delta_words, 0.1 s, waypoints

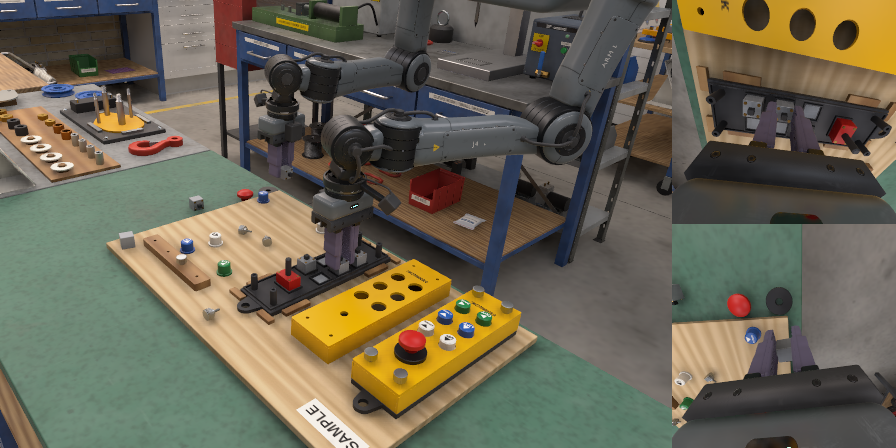R -99 494 1183, -3 100 0, 67 2 75, 23. L 31 512 846, 0 100 0, -75 0 -67, 23. Base. Camera 565, 2 47 88, 100 -5 0

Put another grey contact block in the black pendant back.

R right 3 up 6 near 22 tipnear 1 ccw 1 tipleft 8 close 22 L down 1 tipaway 0 close 21 B500500500
